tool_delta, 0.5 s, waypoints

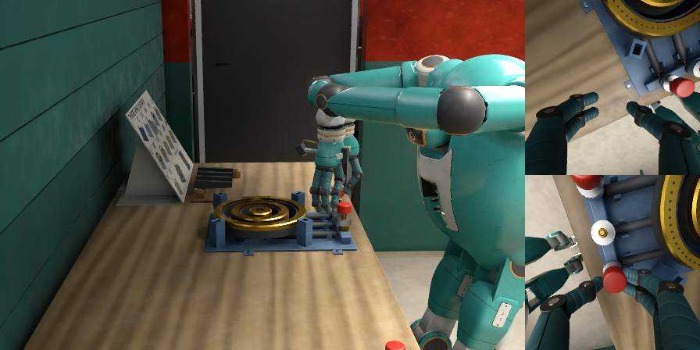R 199 534 1705, -3 100 2, -99 -3 16, 23, tips 0 -19 144, 12 22 146, -12 20 146. L 149 490 1455, 0 100 0, 52 0 86, 38, tips 0 28 145, 12 -27 147, -12 -27 146. Base. Camera 628, 0 28 96, 100 0 0

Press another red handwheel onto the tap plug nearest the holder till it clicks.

R501501500500500500510t500494501i500504500m500505500 L500500501500500500501t500500500i500501500m500500500 B500500500
